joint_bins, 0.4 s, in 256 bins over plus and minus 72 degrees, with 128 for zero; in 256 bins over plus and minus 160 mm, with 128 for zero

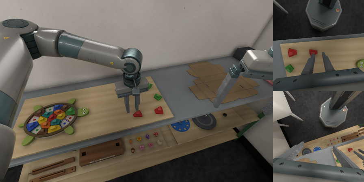R joints 103 52 -76 129 -68 103 -100, 440 -244 262, 0 0 -100, 0 100 0, 128. L joints 97 32 -104 119 -89 79 -63, 507 112 72, -1 1 -100, -52 85 2, 32. Torso joints 645. Base. Camera 136 15 573, 69 14 -71, 20 -98 0

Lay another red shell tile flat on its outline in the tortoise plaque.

128 128 128 128 128 128 128 255 126 125 127 125 126 127 128 65 128 128 128 128
